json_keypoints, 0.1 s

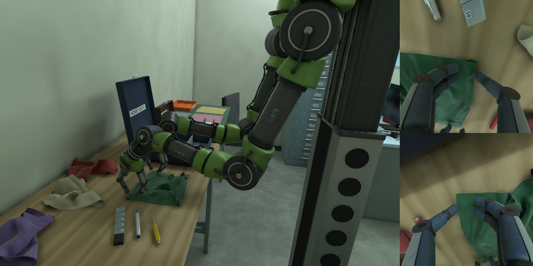R 574 -124 849, 0 0 -100, -97 26 0, 28, tips 0 -23 146, 12 22 147, -12 22 147. L 589 78 849, 0 -1 -100, 100 1 0, 28, tips 0 23 146, 12 -22 146, -12 -22 147. Base. Camera 219 847 1356, 15 -94 -31, -98 -18 5
{"right": {"points": [574.1, -124.3, 968.6, 597.2, -130.2, 848.6, 550.9, -117.9, 848.6], "thumb": [0.0, -23.2, 145.5], "index": [11.5, 21.9, 147.0], "middle": [-11.5, 21.6, 147.1]}, "left": {"points": [588.7, 79.2, 968.7, 613.0, 78.5, 848.8, 564.9, 78.2, 848.7], "thumb": [0.0, 23.1, 145.7], "index": [11.5, -22.3, 146.3], "middle": [-11.5, -21.9, 146.8]}, "base": [0.0, 0.0, 0.000]}

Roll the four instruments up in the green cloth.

{"right": {"points": [573.8, -125.2, 958.9, 597.1, -131.1, 838.9, 550.7, -118.8, 838.9], "thumb": [0.0, -22.9, 145.4], "index": [11.5, 21.9, 146.9], "middle": [-11.5, 21.2, 147.1]}, "left": {"points": [588.0, 78.1, 959.6, 612.3, 78.2, 839.7, 564.3, 78.0, 839.6], "thumb": [0.0, 23.0, 145.6], "index": [11.5, -22.4, 146.2], "middle": [-11.5, -22.0, 146.8]}, "base": [-0.1, -0.1, 0.000]}
